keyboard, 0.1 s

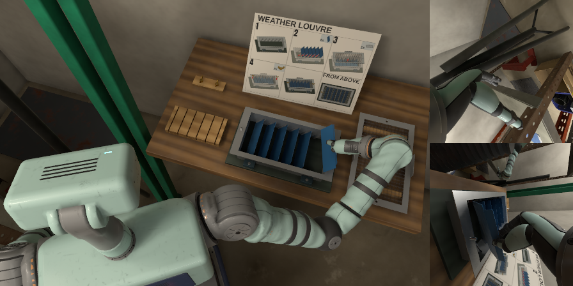R 334 976 478, -4 82 57, -100 -8 5, 0, tips 14 33 104, 18 41 105, 4 42 105. L -515 1230 378, -58 49 -65, 51 -40 -76, 81, tips 13 10 103, 18 -89 104, 3 -90 105. Base. Camera 1968, -4 89 45, 100 5 0

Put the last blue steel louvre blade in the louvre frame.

R> f3 w1
